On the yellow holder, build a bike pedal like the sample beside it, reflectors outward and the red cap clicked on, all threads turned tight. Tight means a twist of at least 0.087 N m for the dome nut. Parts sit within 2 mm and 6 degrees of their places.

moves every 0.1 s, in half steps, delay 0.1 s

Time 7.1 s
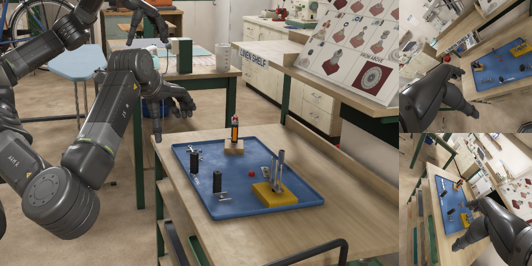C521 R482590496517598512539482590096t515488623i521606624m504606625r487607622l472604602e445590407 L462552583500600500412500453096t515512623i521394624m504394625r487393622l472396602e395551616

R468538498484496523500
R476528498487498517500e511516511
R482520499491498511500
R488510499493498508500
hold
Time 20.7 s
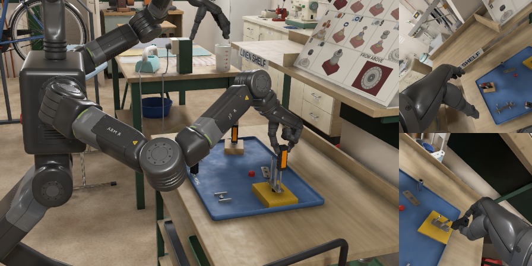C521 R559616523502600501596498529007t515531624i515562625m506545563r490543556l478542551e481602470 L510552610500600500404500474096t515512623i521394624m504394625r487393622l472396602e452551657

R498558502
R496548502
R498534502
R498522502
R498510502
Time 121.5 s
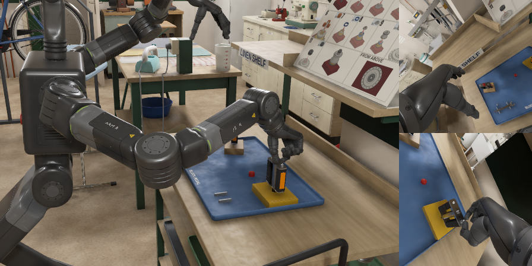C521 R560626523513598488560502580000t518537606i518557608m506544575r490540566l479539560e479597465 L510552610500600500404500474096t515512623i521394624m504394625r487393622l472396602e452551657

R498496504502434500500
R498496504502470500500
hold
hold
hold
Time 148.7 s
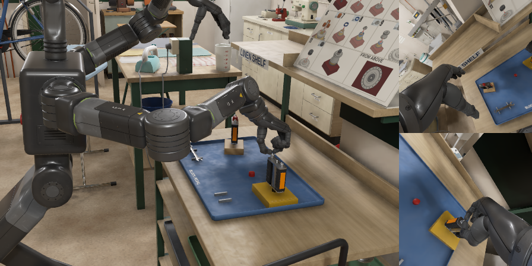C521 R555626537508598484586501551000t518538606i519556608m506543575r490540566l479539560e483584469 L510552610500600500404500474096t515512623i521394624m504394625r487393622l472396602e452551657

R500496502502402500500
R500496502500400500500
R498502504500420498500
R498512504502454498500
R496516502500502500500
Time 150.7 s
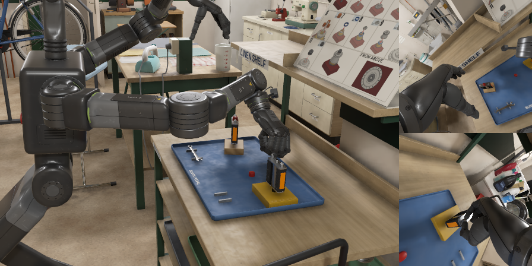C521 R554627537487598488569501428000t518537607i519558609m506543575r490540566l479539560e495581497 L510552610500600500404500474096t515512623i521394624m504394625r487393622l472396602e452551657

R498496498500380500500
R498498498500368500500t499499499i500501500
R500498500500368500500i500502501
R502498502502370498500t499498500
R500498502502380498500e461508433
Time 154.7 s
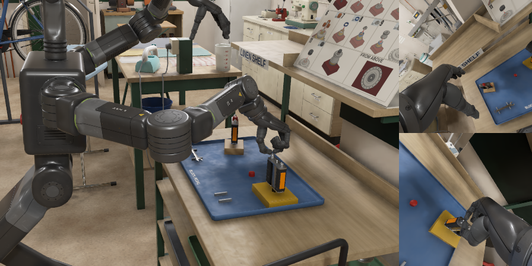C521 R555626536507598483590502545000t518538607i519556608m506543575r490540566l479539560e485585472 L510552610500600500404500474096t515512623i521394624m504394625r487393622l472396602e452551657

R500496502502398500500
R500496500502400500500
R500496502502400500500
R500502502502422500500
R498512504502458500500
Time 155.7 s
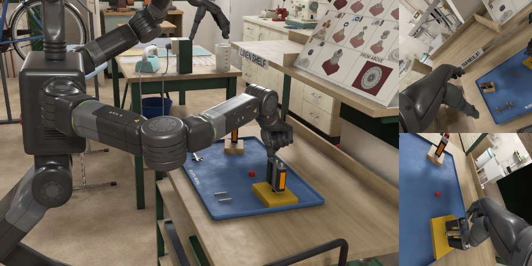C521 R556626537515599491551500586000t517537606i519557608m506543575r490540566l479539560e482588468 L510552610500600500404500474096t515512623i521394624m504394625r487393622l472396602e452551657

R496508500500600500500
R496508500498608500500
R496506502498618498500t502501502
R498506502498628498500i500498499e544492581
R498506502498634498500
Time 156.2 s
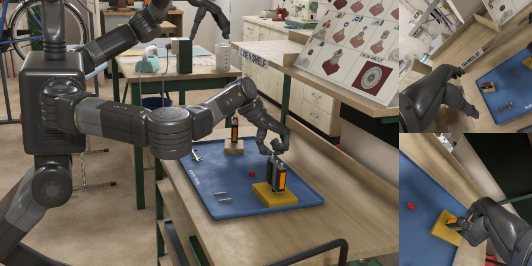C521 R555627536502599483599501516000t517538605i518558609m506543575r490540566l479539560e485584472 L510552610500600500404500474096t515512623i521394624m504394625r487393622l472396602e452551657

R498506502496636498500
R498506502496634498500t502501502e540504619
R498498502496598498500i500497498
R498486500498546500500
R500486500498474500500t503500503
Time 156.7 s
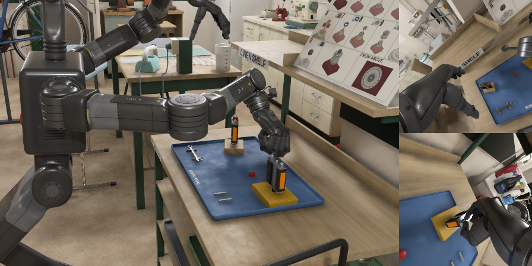C521 R554627537488598488573501431000t517538606i518558609m506543575r490540566l479539560e494583496 L510552610500600500404500474096t515512623i521394624m504394625r487393622l472396602e452551657

R498490498500416498500i500497498
R498496498500378498500i500499500
R498496498500366498500t500500499i500501501
R500496500500368500500t499500498
R500498502502372500500t498500498
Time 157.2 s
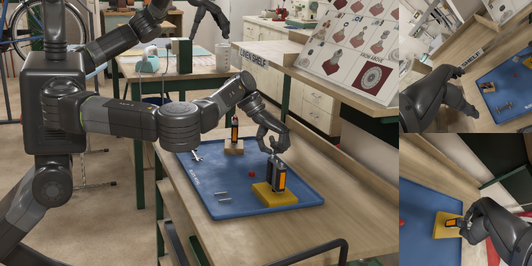C521 R555625536499598482600501497000t519538608i519556608m506543574r490540566l479539560e490583481 L509552610500600500404500474096t515512623i521394624m504394625r487393622l472396602e452551657

R500496502502380500500e462506437
R500496502502390498500
R500494502502398498500
R500498504502400500500
R500498502502400500500
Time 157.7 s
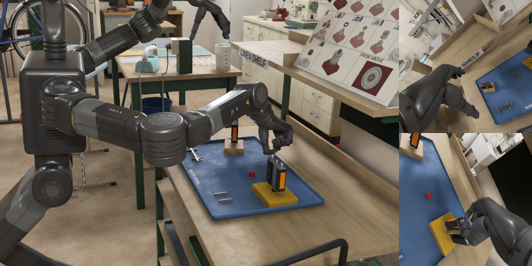C521 R555625537513598488562501578000t518538607i519556608m506543574r490540566l479539560e482585467 L510552610500600500404500474096t515512623i521394624m504394625r487393622l472396602e452551657

R500500504502410498500
R498508502502442498500
R496514504500486500500
R496514500498538500500
R496510500498574500500e484484473
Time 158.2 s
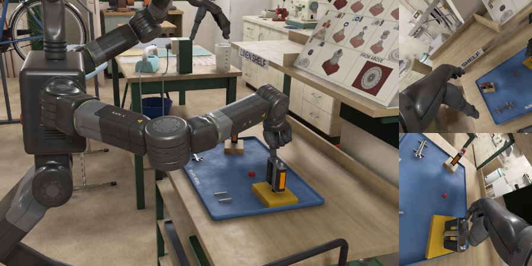C521 R556626537517599496521500598000t517537606i519556607m506543574r490540566l479539560e484589471 L510552610500600500404500474096t515512623i521394624m504394625r487393622l472396602e452551657

R496510500498592500500
R496510500500596500500e497474492
R496508500500598500500e506478506
R496508500498604500500t502501501i499500501
R496508500498614500500
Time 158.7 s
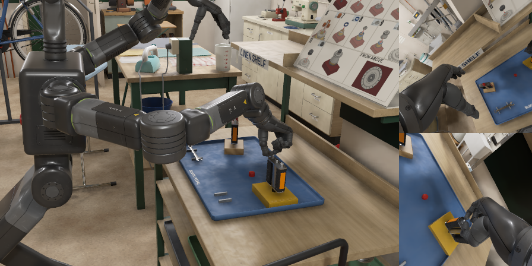C521 R555627536509599486581500558000t516537606i519557607m506543575r490540566l479539560e482584467 L510552610500600500404500474096t515512623i521394624m504394625r487393622l472396602e452551657

R496508500498624498500
R496508502498632498500t502501501e546494592
R498506502498636498500i500498500e546494608
R498506502496638498500t502501502
R498502502496616498500
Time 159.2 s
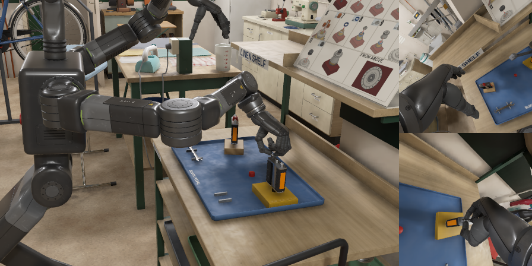C521 R554627536492599485592501461000t517538605i518558609m506543575r490540566l479539560e491582484 L510552610500600500404500474096t515512623i521394624m504394625r487393622l472396602e452551657

R498490502496568500500t503501502i500498499
R498486500498504500500
R500488498498438498500i500497498
R498492498500390498500t500500501
R498496498500368498500t499500499i500499499
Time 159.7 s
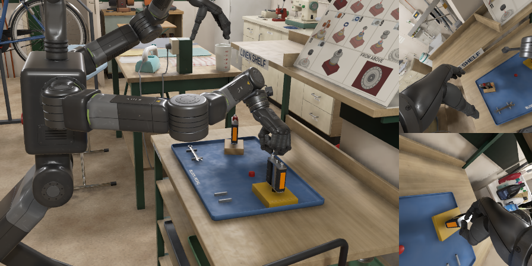C521 R554626537490598485585501447000t520538608i519556608m506543574r490540566l479539560e494582494 L510552610499600500404499474096t515512623i521394624m504394625r487393622l472396602e452551657

R498496500502366500500i500501500
R500498502502370500500t499500499e453506406
R500498502502376498500t499500499
R500496502502386498500
R500494502502394498500
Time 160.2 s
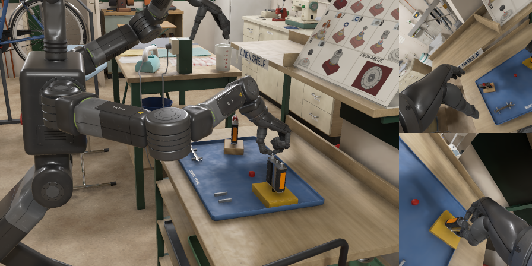C521 R555626536507598484588502548000t518538607i519557608m506543574r490540566l479539560e484583471 L510552610500600500404500474096t515512623i521394624m504394625r487393622l472396602e452551657

R500494502502400498500
R500496502502400498500
R500498502502400500500
R498498504502428500500
hold
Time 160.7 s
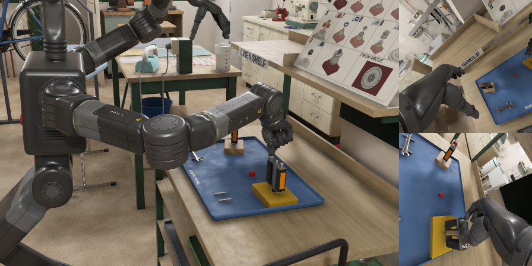C521 R556625537516599495526501597000t518538606i519557608m506543574r490540566l479539560e483587469 L510552610500600500404500474096t515512623i521394624m504394625r487393622l472396602e452551657

R496496502500490498500
R496496502
hold
hold
hold
R498508502
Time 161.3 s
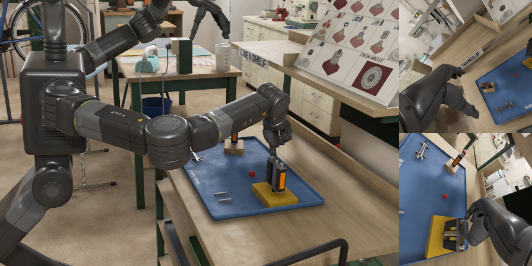C521 R556625537517598497517500599000t518538606i519557608m506543574r490540566l479539560e484588471 L510552610500600500404500474096t515512623i521394624m504394625r487393622l472396602e452551657

R498516502498506500500e498500498
R498516500498536500500e491494485
R498512502498568500500e486486477
R498508500500590500500i500499500
R498508502500596500500t500500502
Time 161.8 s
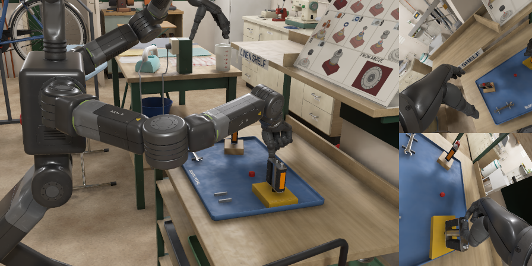C521 R556627537516598493536501593000t517537605i518558608m506543575r490540566l479539560e482587468 L510552610500600500404500474096t515512623i521394624m504394625r487393622l472396602e452551657

R498508502500598500500i500498499
R498508502500602500500
R498508502500612500500t501501503
R498508500498620500500t502501503
R498508500498630500500i500497499
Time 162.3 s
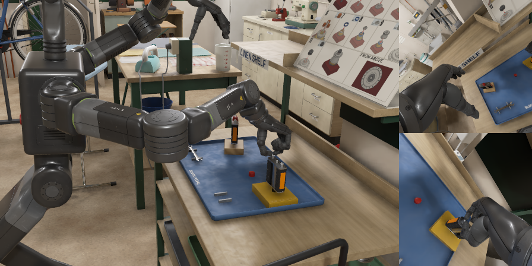C521 R555627536506599484593501538000t516537605i518558608m506543575r490540566l479539560e484584471 L510552610500600500404500474096t515512623i521394624m504394625r487393622l472396602e452551657

R498508500498636498500
R498508502496638500500
R498504502496624500500
R498494502496578500500t502501503
R498488500498520500500i501496497
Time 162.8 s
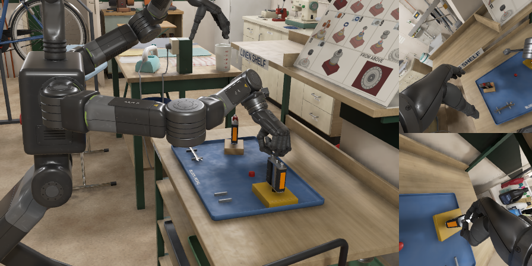C521 R554627537489599487578501438000t516538606i518557609m506543575r490540566l479539560e494585494 L510552610500600500404500474096t515512623i521394624m504394625r487393622l472396602e452551657

R498490498500448500500t503500502
R496494498500398500500t502500500
R496496498500372500500t501501499i500501501e462502389
R498498498500366500500t500501498
R500498500500366500500t498500498i499502502
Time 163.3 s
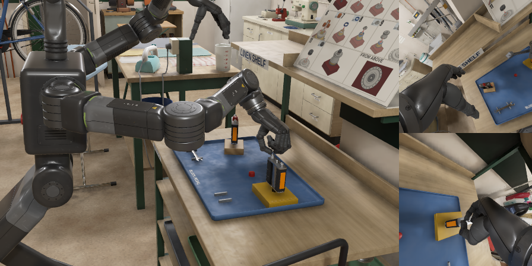C521 R555626537495598483596501473000t519538609i519554606m506543574r490540566l479539560e491585484 L510552610500600500404500474096t515512623i521394624m504394625r487393622l472396602e452551657

R500498502502370500500t498500498e456506421
R500496502502382500500
R500496502502392500500
R500496502502398498500
R500496502502398500500
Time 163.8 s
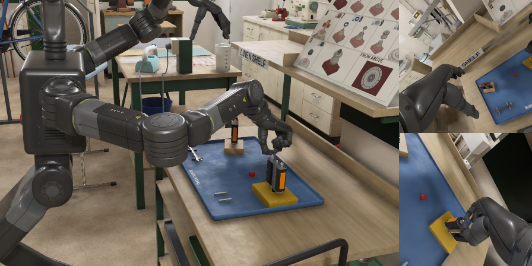C521 R555626537511598485574502567000t518538606i519556608m506543575r490540566l479539560e482586468 L510552610500600500404500474096t515512623i521394624m504394625r487393622l472396602e452551657

R500498502502400500500
R498504504502424500500
R498514504
R496514502500516498500
R496512502498560500500e484492475
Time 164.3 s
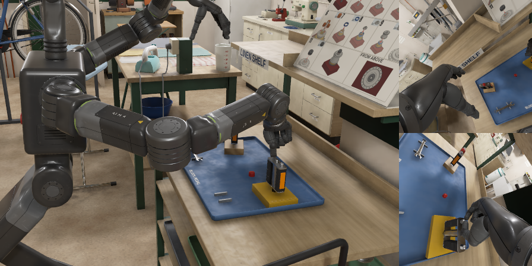C521 R556626537517599497518500598000t517538606i519556608m506543575r490540566l479539560e484590471 L510552610500600500404500474096t515512623i521394624m504394625r487393622l472396602e452551657

R496512500498590500500e484482473
R498510500498598500500e491474483
R498508500500600500500e502478500
R498508502500602500500t502501502i500499499e515484521
R496508502498610498500e525490540
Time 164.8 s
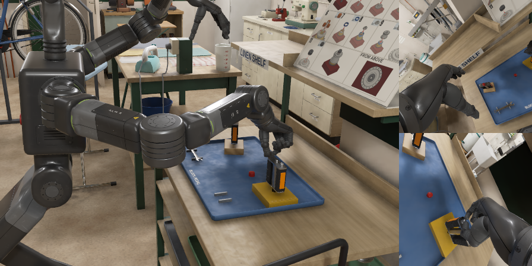C521 R556627536511599487572501569000t516537605i518557609m506543575r490540566l479539560e482585467 L510552610500600500404500474096t515512623i521394624m504394625r487393622l472396602e452551657

R496508502498618498500e536494561
R498508502498628498500e546496586
R498508502498634498500t502500503i500498499e549498604
R498508502496638498500t503500503e546500618
R498504502496630498500i501497499
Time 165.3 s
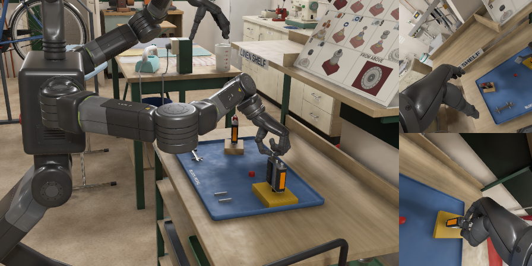C521 R554627536496599484598501480000t516538605i518558608m506543575r490540566l479539560e490583482 L509552610500600500404500474096t515512623i521394624m504394625r487393622l472396602e452551657

R498496502496588498500
R498486502498532500500t503500503i501497498
R500488500498462500500
R500492500500406498500i500497498
R498496498500374498500t499500499i499500500
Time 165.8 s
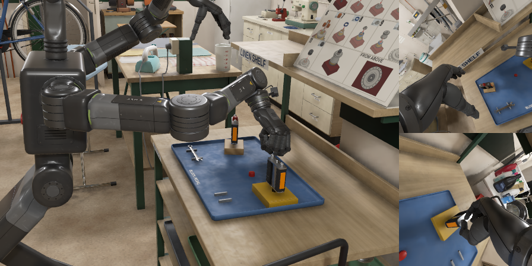C521 R554626537487598487576501434000t519538608i519556607m506543575r490540566l479539560e494583495 L510552610499600500404499474096t515512623i521394624m504394625r487393622l472396602e452551657

R498496498500366498500t498500498i499501501
R500496500500370498500
R500498502502374498500i500501501
R500496502502382500500e464506441
R500496502502392500500
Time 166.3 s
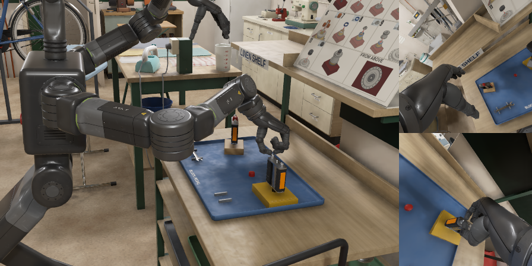C521 R555626536504598482595501532000t518538607i519556608m506543574r490540566l479539560e485585472 L510552610500600500404500474096t515512623i521394624m504394625r487393622l472396602e452551657

R500494502502398498500
R500498502502398498500
R500496502502400498500
R500502504502416500500
R498510504502450500500
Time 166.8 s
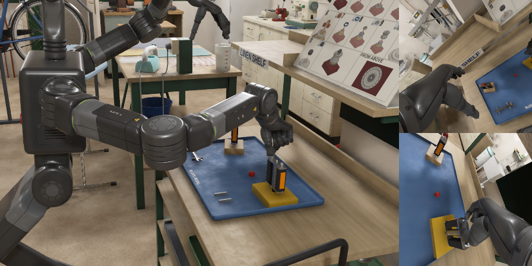C521 R556626537516598492538501592000t518537607i519556608m506543575r490540566l479539560e482588469 L510552610500600500404500474096t515512623i521394624m504394625r487393622l472396602e452551657

R496516502500496500500
R496512502498546500500e487492479
R496510500498580500500
R496508502498594500500t501501501
R496508502498598500500e498478496
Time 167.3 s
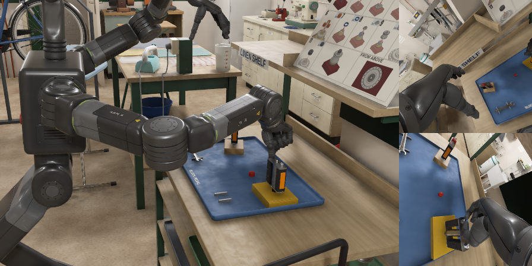C521 R556627537515599492542500591000t516537605i519557608m506543575r490540566l479539560e482588468 L510552610500600500404500474096t515512623i521394624m504394625r487393622l472396602e452551657

R496508502498598500500e507478511
R496508502500606498500t502501502i500498499e520484530
R498508502500616498500e532492552
R498508502498626498500e543494575
R498508502498632500500t503500503e549496598
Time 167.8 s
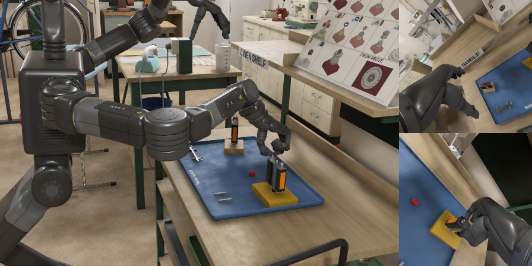C521 R555627536504599484595501530000t516538605i518558608m506543575r490540566l479539560e485583472 L510552610500600500404500474096t515512623i521394624m504394625r487393622l472396602e452551657

R498506502496636498500i500497499e548500614
R498506502496638498500
R498500504496608498500
R498490504498560498500t503501503i500497498
R500486502498490500500
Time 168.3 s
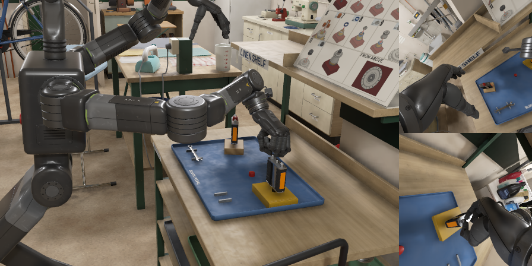C521 R554627536488598488574501433000t517538606i518557609m506543574r490540566l479539560e494583495 L510552610500600500404500474096t515512623i521394624m504394625r487393622l472396602e452551657

R500490500498426498500t503500502
R498494498498384498500t500500499i500499499
R496498498500366498500i500501501
R498496498500366500500t498501498e453506394
R500496500502370500500
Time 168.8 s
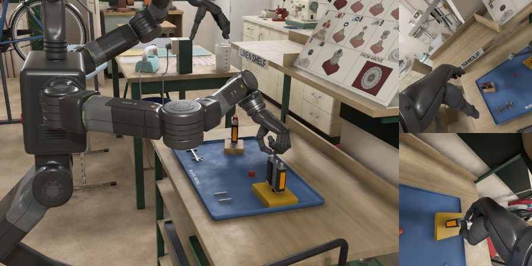C521 R555626537496598482598501481000t519538608i519555607m506543574r490540566l479539560e490584482 L510552610500600500404500474096t515512623i521394624m504394625r487393622l472396602e452551657

R500496502502378500500t499500499i500501500
R500496504502388498500
R500496502502394498500
R500496502502398500500
R500496502502398500500e503510508
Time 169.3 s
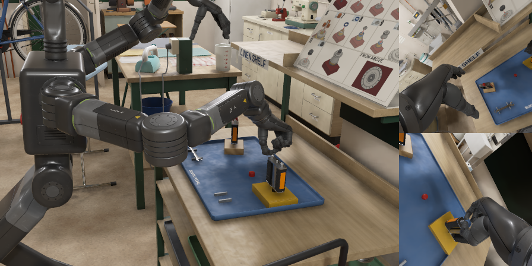C521 R555626537512598486571501570000t518538607i519556608m506543575r490540566l479539560e482586468 L510552610500600500404500474096t515512623i521394624m504394625r487393622l472396602e452551657

R500496504502404500500
R500496504502436498500
hold
hold
R496498500500498500500
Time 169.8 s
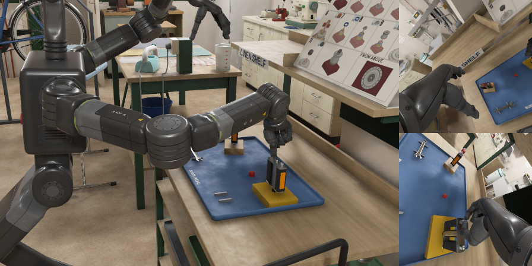C521 R556626537517598497518500598000t518538607i519556608m506543575r490540566l479539560e484588471 L510552610500600500404500474096t515512623i521394624m504394625r487393622l472396602e452551657

R496498500
hold
hold
R498508502
R496516500498508500500
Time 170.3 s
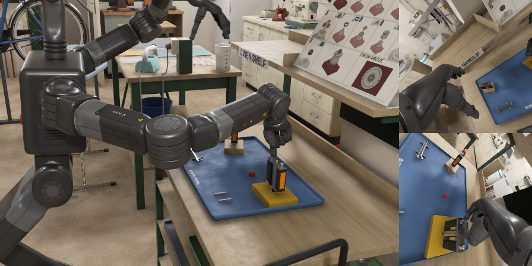C521 R556626537517599497517500599000t518538607i519556608m506543575r490540566l479539560e484588471 L510552610500600500404500474096t515512623i521394624m504394625r487393622l472396602e452551657

R496516500498536500500
R496512500498568500500
R498510500500590500500
R498508500500598500500
R498506498500600500500i499499502
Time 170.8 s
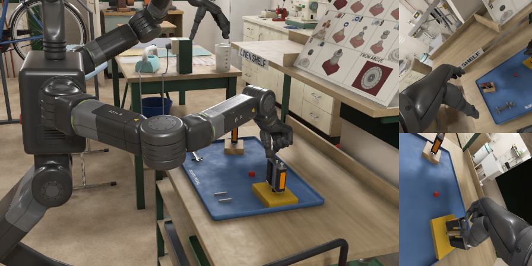C521 R556627537514598490557500582000t517536607i519557607m506543575r490540566l479539560e482587468 L510552610500600500404500474096t515512623i521394624m504394625r487393622l472396602e452551657

R496504500500602500500
R496504500498610498500
R498502500498622498500t501502501
R498502500498630498500e546494588
R498502500498634500500
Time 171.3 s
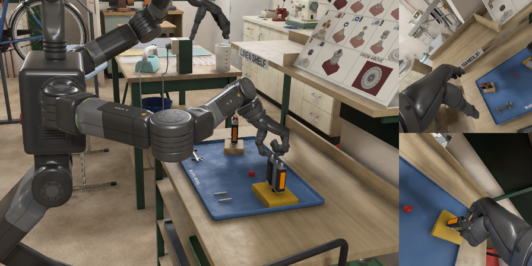C521 R555628536502599483598501518000t517537606i518558609m506543575r490540566l479539560e486586474 L510552610500600500404500474096t515512623i521394624m504394625r487393622l472396602e452551657

R498502500498638500500i500498499
R496500502498624500500e536492613
R496490500496580498500t501503500i500497499
R498480500496520500500e503468518
R498484498498450500500i500497498e487470455
